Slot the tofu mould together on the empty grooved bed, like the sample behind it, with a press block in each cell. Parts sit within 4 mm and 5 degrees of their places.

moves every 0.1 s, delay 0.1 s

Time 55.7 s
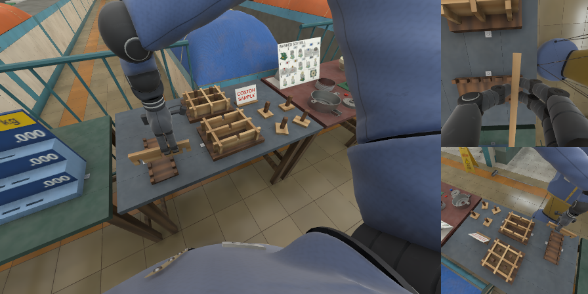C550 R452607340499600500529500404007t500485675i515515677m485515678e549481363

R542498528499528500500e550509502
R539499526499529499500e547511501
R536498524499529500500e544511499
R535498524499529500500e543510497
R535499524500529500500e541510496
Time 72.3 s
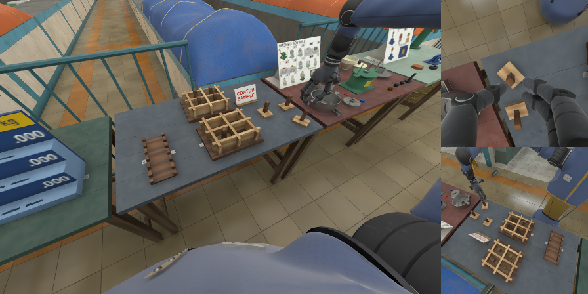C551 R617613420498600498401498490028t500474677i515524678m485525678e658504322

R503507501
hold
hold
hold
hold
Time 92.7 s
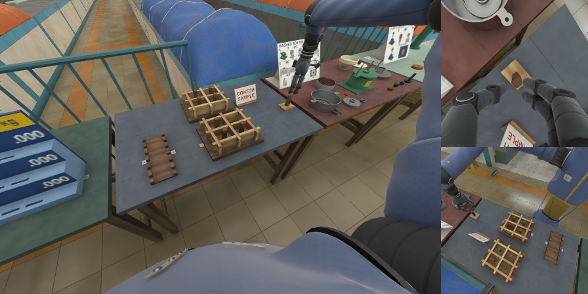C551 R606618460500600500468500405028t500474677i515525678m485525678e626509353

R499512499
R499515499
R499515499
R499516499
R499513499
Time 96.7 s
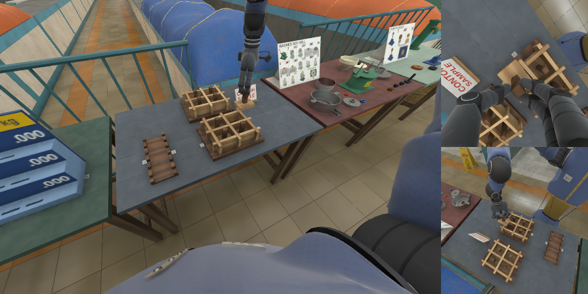C551 R525594414500600497468498405012t500483676i515519678m485517677e610481349

R474525485e491515513
R487522493e498515510
R495513497e501510506
R498503498
hold
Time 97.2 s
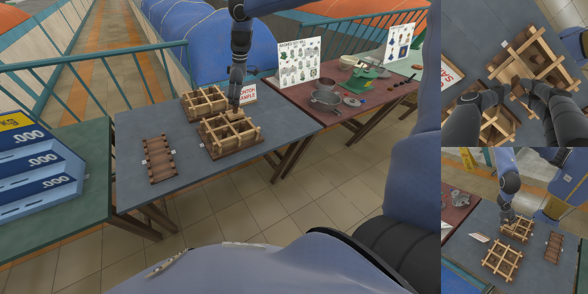C551 R516605409500600496468497405012t500483676i515519678m485517677e604486354

hold
R500501499501499502500
R501503500501498503500
R501503499
R499503499
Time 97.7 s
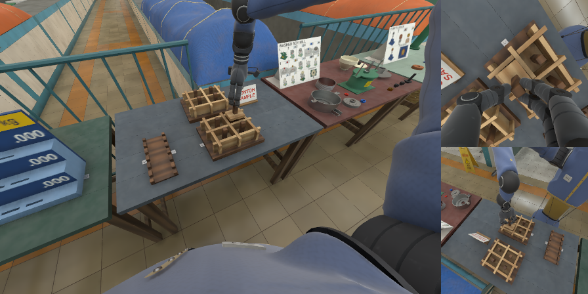C551 R516606409497600497469496405012t500483676i515519678m485517677e607487354

R498506499
R499509499
R499513498
R499515499
R500517499
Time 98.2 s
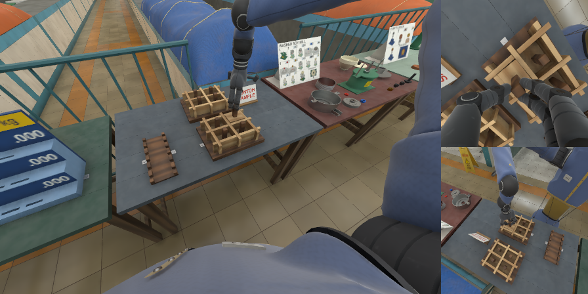C551 R516610409497600497470496405012t500483676i515519678m485517677e607490356

R500517499
R499516499e499509505
R499514499
R499512498
R499509499
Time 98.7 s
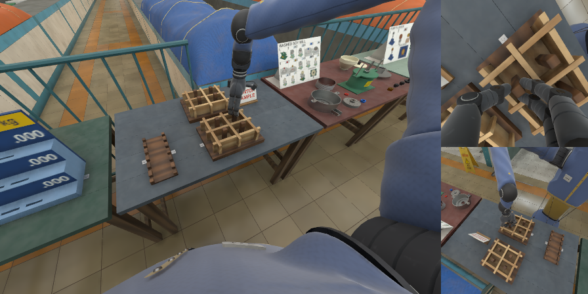C551 R516620409497600497470496405012t500483676i515519678m485517677e606495358

hold
R499499499
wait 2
R500499499t500517493i500484494m500486495
Rt500506498i500494498m500495498
Rt500499500i500501500m500501500
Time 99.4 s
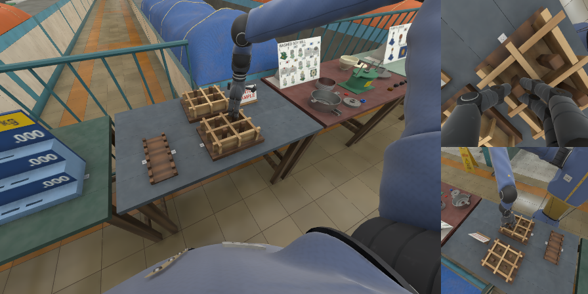C551 R516623409497600497470496405012t500483676i515519678m485517677e606496359

Rt500498500i500502500m500502500
R499499499t500497500i500503500m500503500
Rt500496500i500504500m500504500
Rt500495500i500504500m500505500
Rt500496500
Ri500501500
Ri500499500
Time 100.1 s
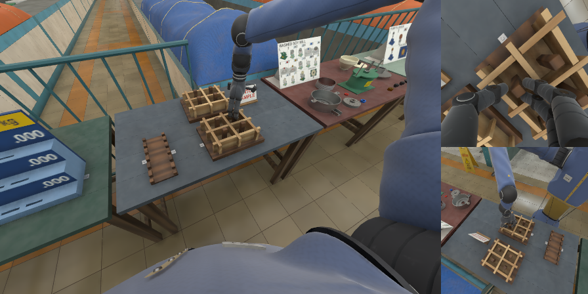C551 R516623409497600497469496405025t500476676i515525678m485523678e606497359

R499496499t500499500
R499486499
R499474499
R499461498e501481490
R499453498e500477488
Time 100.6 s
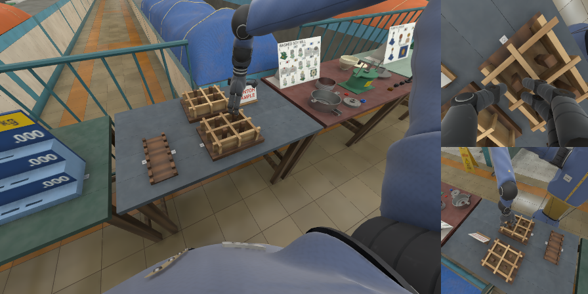C551 R516617409497600497469497405028t500474676i515524678m485524678e607494357

R499449499e499476487
R499454499e498480489
R499463499e498484491
R499474499
R499485499
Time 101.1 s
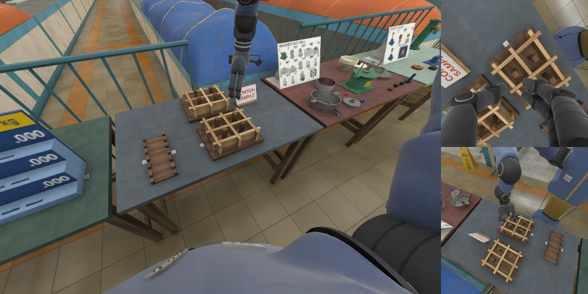C551 R516593409497600498469497405028t500474676i515524678m485524678e607482350

hold
hold
hold
hold
hold
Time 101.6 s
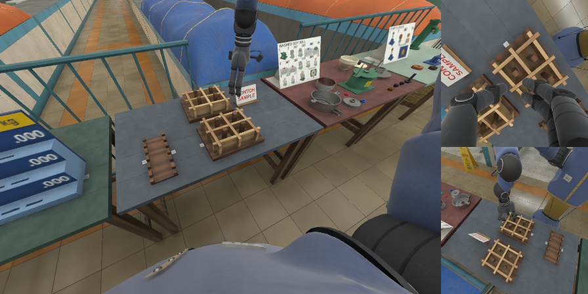C551 R516591409497600497469496405028t500474676i515524678m485524678e607480349

hold
hold
hold
hold
hold
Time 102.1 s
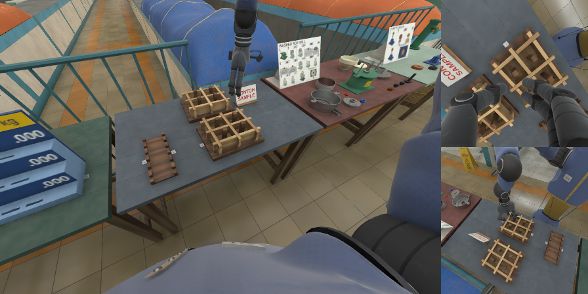C551 R516591409497600497470496405028t500474676i515524678m485524678e607480349

done
